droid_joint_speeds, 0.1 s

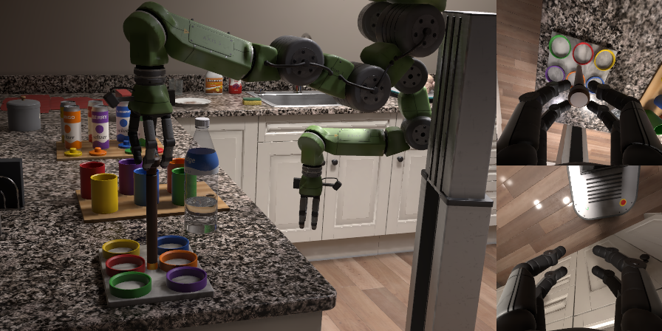R joints 1 -32 2 119 146 107 62, 246 -199 809, 0 0 -100, 12 99 0, 40, tips 18 -28 147, 18 28 146, -18 28 146, -18 -28 146. L joints 24 43 54 11 54 -139 152, 610 431 1155, 0 0 -100, 54 -84 0, 25, tips 19 20 146, 18 -21 147, -18 -20 147, -18 20 147. Torso joints 824. Base. Camera 388 1614 1471, 3 -96 -26, -100 -3 3

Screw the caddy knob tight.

[0.00, 0.00, 0.00, 0.00, 0.00, 0.00, 0.00, 0.68, 0.000, 0.000, 0.000, 0.000, 0.000, 0.000, 0.000, 0.000, 0.000, 0.000, 0.000, 0.000, 0.00, -0.01, 0.00, 0.01, 0.02, -0.02, -0.12, 1.00, 0.000, -0.128, -0.039, 0.000, 0.177, -0.059, 0.000, 0.167, -0.059, 0.000, -0.175, -0.059, 0.000, 0.000, 0.000, 0.00]
